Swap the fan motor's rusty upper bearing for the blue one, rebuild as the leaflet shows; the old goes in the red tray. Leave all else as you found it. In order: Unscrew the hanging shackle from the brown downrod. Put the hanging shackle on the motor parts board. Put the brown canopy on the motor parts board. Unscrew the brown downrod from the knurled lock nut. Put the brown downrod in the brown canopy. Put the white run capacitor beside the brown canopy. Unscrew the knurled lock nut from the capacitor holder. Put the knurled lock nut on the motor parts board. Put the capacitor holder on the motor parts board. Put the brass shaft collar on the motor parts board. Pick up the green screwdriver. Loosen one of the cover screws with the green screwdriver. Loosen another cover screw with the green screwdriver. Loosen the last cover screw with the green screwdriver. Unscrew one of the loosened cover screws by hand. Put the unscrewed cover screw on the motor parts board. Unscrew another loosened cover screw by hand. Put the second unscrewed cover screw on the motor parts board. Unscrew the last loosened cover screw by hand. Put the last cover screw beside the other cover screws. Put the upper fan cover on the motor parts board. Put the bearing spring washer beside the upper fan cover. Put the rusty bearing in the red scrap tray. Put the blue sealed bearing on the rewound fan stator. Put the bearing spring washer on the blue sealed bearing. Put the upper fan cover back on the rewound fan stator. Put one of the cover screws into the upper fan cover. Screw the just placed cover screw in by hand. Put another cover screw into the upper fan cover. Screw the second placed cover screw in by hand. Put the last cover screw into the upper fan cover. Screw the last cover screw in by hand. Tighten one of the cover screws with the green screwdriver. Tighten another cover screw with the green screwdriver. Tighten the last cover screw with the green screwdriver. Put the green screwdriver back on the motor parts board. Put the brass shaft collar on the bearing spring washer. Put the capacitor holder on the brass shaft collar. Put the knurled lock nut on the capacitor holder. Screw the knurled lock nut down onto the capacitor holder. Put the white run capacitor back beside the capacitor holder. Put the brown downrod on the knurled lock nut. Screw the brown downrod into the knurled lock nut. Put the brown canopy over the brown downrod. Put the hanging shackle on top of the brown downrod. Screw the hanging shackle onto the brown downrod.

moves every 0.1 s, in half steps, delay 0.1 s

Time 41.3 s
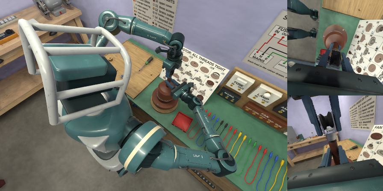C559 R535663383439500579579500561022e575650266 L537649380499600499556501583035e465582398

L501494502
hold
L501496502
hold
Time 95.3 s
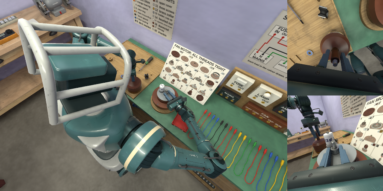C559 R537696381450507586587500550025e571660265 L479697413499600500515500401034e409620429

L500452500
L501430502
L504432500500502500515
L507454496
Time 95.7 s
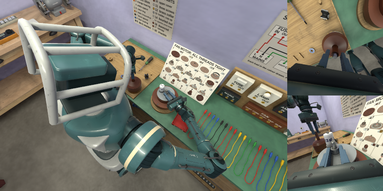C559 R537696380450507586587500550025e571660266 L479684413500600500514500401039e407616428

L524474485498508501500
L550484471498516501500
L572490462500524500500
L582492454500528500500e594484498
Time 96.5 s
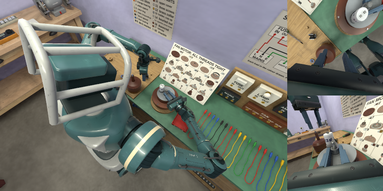C559 R537696381450507586587500550025e571660265 L507679397499600500481500402049e440612426

L587500451500528500500
L586502450500530500500
L572500457499526498500
L552500470501518497500
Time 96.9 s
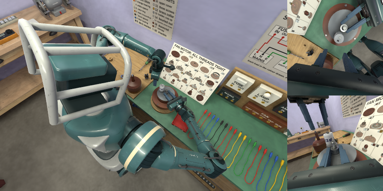C559 R537696380450507586587500550025e571660265 L525679387499600500461499408049e458614418

L531500486501510497500
L513500495
hold
L500500500
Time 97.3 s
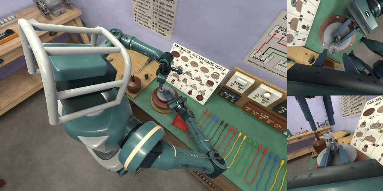C559 R537696381450507586587500550025e571660265 L529679384500600500457500410049e462615416

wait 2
L500504504
L501512506
L501526506
L501540506
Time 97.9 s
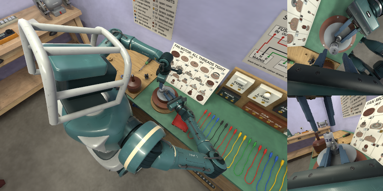C559 R537696381450507586587500550025e571660265 L530682385500600500457500410049e462616416

L500546504
L498542501e505512497
L500528500e502508499
L500514500e502504499
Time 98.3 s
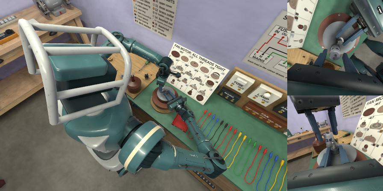C559 R537696380450507586587500550025e571660265 L530690386500600500457500410049e463620416

L501506502e502500499
Le502500499
L500500500
L499500498500500500472
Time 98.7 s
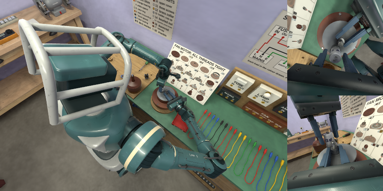C559 R537696381450507586587500550025e571660265 L530691386500600500457500410049e463620416

L500500500
hold
hold
hold
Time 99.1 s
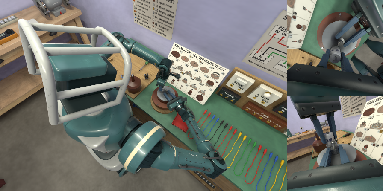C559 R537696381450507586587500550025e571660265 L530691386500600500457500410032e463620416

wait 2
L500494500
L500488500
L500474500
L500464500
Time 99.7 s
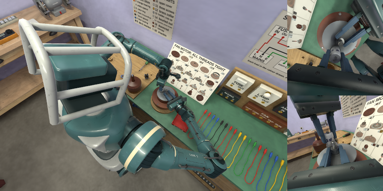C559 R537696381450507586586500550025e571660265 L530689386500600500457500410031e463618416

L500470500
L500480500
L500490500
hold
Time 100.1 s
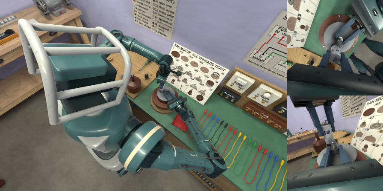C559 R537696381450507586587500550025e571660265 L530684386500600500457500410031e462616416

hold
hold
L489490513500492500500
L477480528500484500500
L458470549500470500500
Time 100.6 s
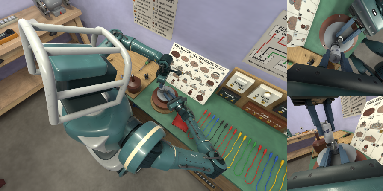C559 R537696381450507586587500550025e571660265 L527681389500600500462500407031e459615418

L443466564498460501500
L436474575498456501500
L433490579501454502500
L436514575501452502500
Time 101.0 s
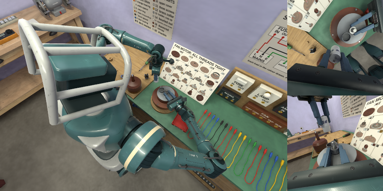C559 R537696381450507586587500550025e571660265 L516676402500600499489499401031e442612425

L445538563501454502500
L457568548501454502500
L468588537500454500500
L472598533500454500500
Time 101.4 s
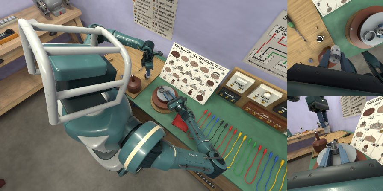C559 R537696381450507586587500550025e571660265 L505687414499600500524500403031e432618428

L472602533500454500500e488540504
L477596526502462499500
L482586521502470499500
L488572511500482500500
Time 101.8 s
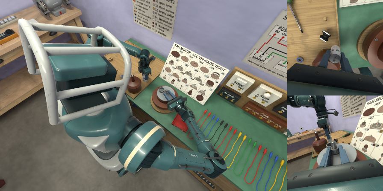C559 R537696381450507586587500550025e571660265 L500708421500600500552500415031e430627429

L496554505
L500534500
L502516499
L502506499
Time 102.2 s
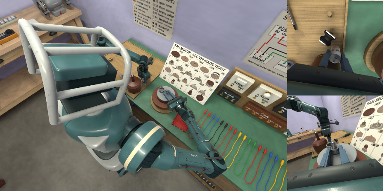C559 R537696381450507586587500550025e571660265 L499718422499600499557500418031e432631428

hold
L500506500
hold
L500506500502500499518
hold
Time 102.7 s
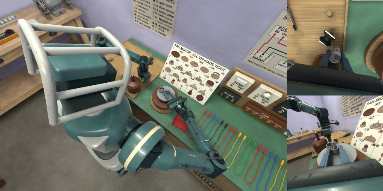C559 R537696380450507586587500550025e571660265 L499718422499600500557501418032e432631428

hold
hold
L500496500
L500482500
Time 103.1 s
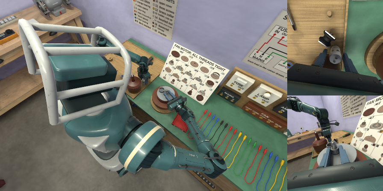C559 R537696381450507586587500550025e571660265 L499719422499600501557501418049e432631428

L502464499
L502446499
L500440500500502500478
L500454496500514500500
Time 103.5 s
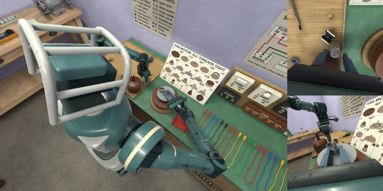C559 R537696381450507586587500550025e571660265 L499708422500600501556501417047e429626429

L502472487498530501500
L506474477498550501500
L505470468500566500500
L505468466500572500500e508476498
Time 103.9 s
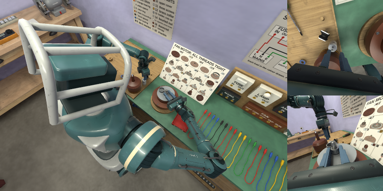C559 R537696381450507586587500550025e571660265 L500702417500600500525500403027e429624429

L505468466500574500500
L505468466498576501500
L506466465498578501500
L505466463499576498500
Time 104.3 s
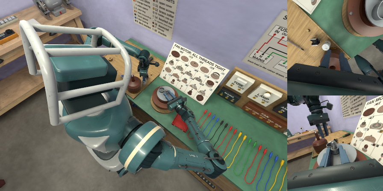C559 R537696381450507586587500550025e571660265 L501694409500600500462500407027e431619429

L505466463500576500500
L506468465500576500500
L508470464498576501500e516482496
L513476466498576501500e524486494
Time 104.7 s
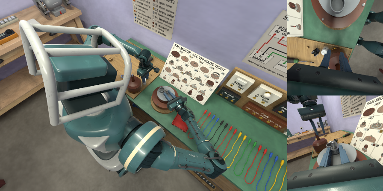C559 R537696381450507586587500550025e571660265 L502687401500600500419500442027e434616428

L520484465500576500500e532494492
L526496464500576500500e534498491
L530500463498576501500
L533500464498576501500
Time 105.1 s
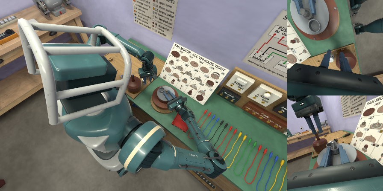C559 R537696381450507586587500550025e571660265 L508686393499600500400499495027e441615426

L535498463499576498500
L533500464499576498500
L534500466500576500500
L536500470500576500500
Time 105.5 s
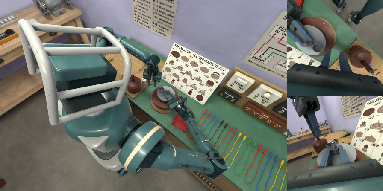C559 R537696381450507586587500550025e571660265 L515686386500600500410500543027e451617422

L539500475500576500500
L543502484500576500500e539504479
L546502489499574498500e540500477
L547500491499574498500e534506479
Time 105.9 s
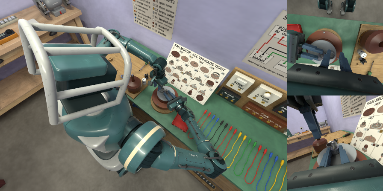C559 R537696381450507586587500550025e571660265 L524686382500600500447500585027e459618418

L548500493500576500500e533510478
L548500493500576500500e538508473
L544502493500572500500
L536498495499558498500
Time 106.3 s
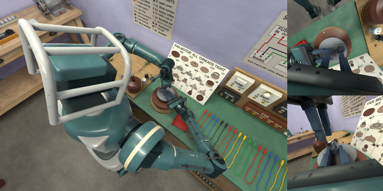C559 R537696381450507586587500550025e571660265 L534686380499600500500500600027e467620412

L523500497500538500500
L513500500502518499500
L504500500
hold
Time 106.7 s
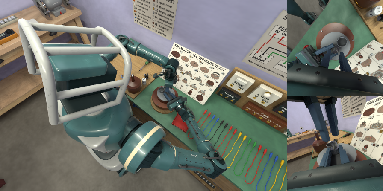C559 R537696381450507586587500550025e571660265 L537686380499600500517500598027e470620410

L500500500500500500500
L500500500
L500500500
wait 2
L500504500
L498512501
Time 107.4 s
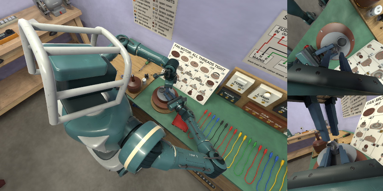C559 R537696381450507586587500550025e571660265 L537686380499600500517500598027e470620410

L498522501
L500526500
L500522500
L500516500
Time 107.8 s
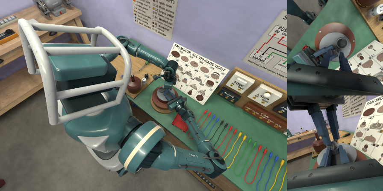C559 R537696381450507586587500550025e571660265 L537691380499600500517500598027e470623410

hold
hold
L500500500500500500472
hold
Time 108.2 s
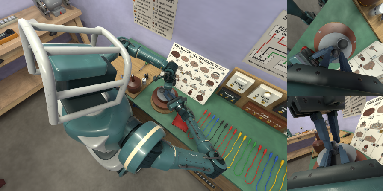C559 R537696381450507586587500550025e571660265 L537692380499600500517500598027e470623410

hold
hold
hold
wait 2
R501500502498496501500
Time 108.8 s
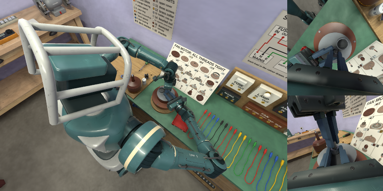C559 R537696380450507586586500550025e571660265 L537692380499600500517500598014e470623410

R501500502498488501500
R499500503500480500500
R498500501500472500500
R500500500500468500500 L500500500
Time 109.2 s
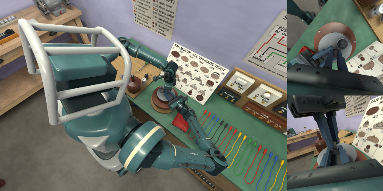C559 R537696381441507581581500559025e573657271 L537692380499600500517500599014e470623410

R500500500500466500500
R500500500500466500500
R499500498500466500500
R499502498500468500500e498490560
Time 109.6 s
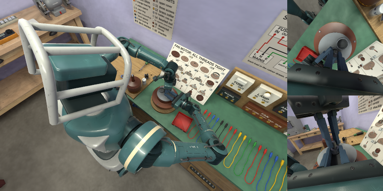C559 R537696380421507562562500579025e573655282 L537692380499600500517500599014e470624410

R499502498500468500500
R499502498500466500500
R500502500500468500500
R500502500500476500500
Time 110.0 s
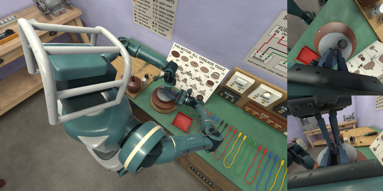C559 R537696380410507543543500590025e571654295 L537692380499600500517500599014e470623410

R499500498500486500500
R499500498500494500500
R499500498500498500515 L498500501500500500522
hold
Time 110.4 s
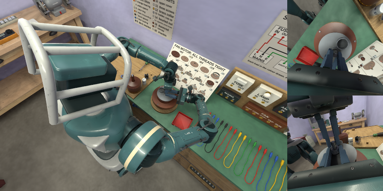C559 R537696380406507535535500594025e569655299 L537692380499600500517500598015e470623411

hold
hold
R503500501 L502500499
R516500496
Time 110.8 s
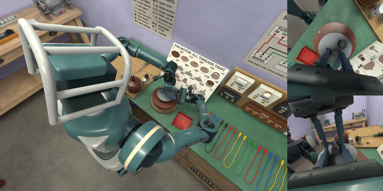C559 R537696380406507534535500594040e570655299 L537692380499600500517501598036e470624411

R532498488500500500515
R553494476499500498500
R567490464498502496500
R555480446494504489500
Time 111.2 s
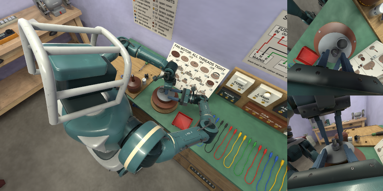C559 R547695375407508535535500594055e571653297 L537692380499600499517501598036e470624411

R533472430491508482500e543442407
R519464420491510478500e540428384
R511462417490512476500e527428379
R510462416487512475500
